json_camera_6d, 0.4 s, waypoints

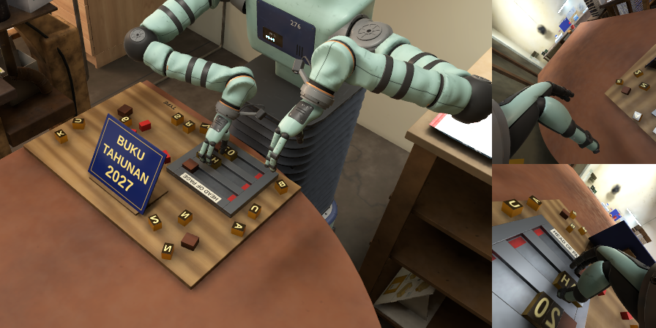R -81 -22 1378, -8 71 70, -63 51 -59, 42, tips 13 12 105, 17 67 106, 3 67 105. L 78 -24 1023, -9 70 71, 64 -51 58, 81, tips 13 10 103, 18 -89 104, 3 -90 105. Base. Camera 1771, 9 -70 -71
{"right": {"position": [-0.081, -0.022, 1.378], "rotation": [0.771, 0.492, -0.405, -0.632, 0.505, -0.588], "gripper": 0.042, "thumb": [0.013, 0.012, 0.105], "index": [0.017, 0.067, 0.106], "middle": [0.003, 0.067, 0.105]}, "left": {"position": [0.078, -0.024, 1.023], "rotation": [-0.762, -0.506, 0.405, 0.642, -0.506, 0.575], "gripper": 0.081, "thumb": [0.013, 0.010, 0.103], "index": [0.018, -0.089, 0.104], "middle": [0.003, -0.090, 0.105]}, "base": [0.000, 0.000, 0.000]}

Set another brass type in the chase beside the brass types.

{"right": {"position": [-0.123, -0.043, 1.380], "rotation": [0.850, 0.419, -0.320, -0.520, 0.569, -0.637], "gripper": 0.043, "thumb": [0.013, 0.012, 0.105], "index": [0.017, 0.067, 0.106], "middle": [0.003, 0.067, 0.105]}, "left": {"position": [0.078, -0.024, 1.023], "rotation": [-0.762, -0.505, 0.406, 0.642, -0.507, 0.575], "gripper": 0.081, "thumb": [0.013, 0.010, 0.103], "index": [0.018, -0.089, 0.104], "middle": [0.003, -0.090, 0.105]}, "base": [0.000, 0.000, 0.000]}
